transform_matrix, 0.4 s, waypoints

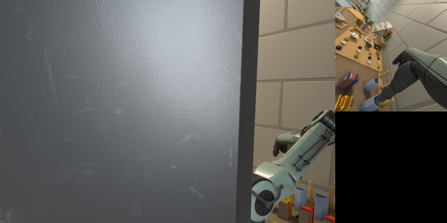R 501 -536 163, 36 -16 -92, 93 17 33, 77, tips 20 -9 149, 19 121 150, 8 52 90, -13 49 80. Base. Camera -324 -31 431, 99 -6 -9, -6 -100 1
matrix: -0.103 0.928 0.359 0.501 0.972 0.171 -0.163 -0.536 -0.212 0.332 -0.919 0.163; gripper: 0.077; thumb: 0.020 -0.009 0.149; index: 0.019 0.121 0.150; middle: 0.008 0.052 0.090; ring: -0.013 0.049 0.080
base: 0.000 0.000 0.000

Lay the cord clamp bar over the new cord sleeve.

matrix: -0.331 0.822 0.464 0.463 0.920 0.390 -0.035 -0.527 -0.210 0.415 -0.885 0.116; index: 0.019 0.122 0.150
base: 0.000 0.000 -0.001
